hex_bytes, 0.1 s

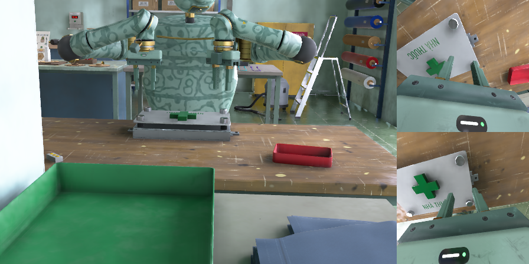R -176 214 1518, 0 100 1, -100 0 4, 42. L 85 210 1525, 0 100 -1, 74 -1 -67, 42. Base. Camera 377, 1 24 97, 100 -2 0

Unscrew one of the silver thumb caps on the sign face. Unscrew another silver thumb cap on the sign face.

8008008008008008009D67F480D8098077F7A709EE800800800
